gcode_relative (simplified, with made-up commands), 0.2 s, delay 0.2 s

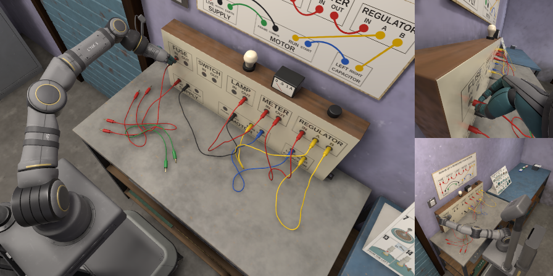R 661 129 997, 59 -4 -80, -6 -100 0, 0, tips 12 31 104, 13 49 105, 6 37 52. Base. Camera 144 -451 1739, 39 32 -86, 62 -78 0

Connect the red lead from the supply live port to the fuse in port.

G91 G1 X-10.0 Y-0.9 Z-1.3 A0.3 B-0.6 C1.1 S3.0
M100 (thumb) -0.3 -2.4 -0.5
M100 (index) -0.2 2.4 -0.5
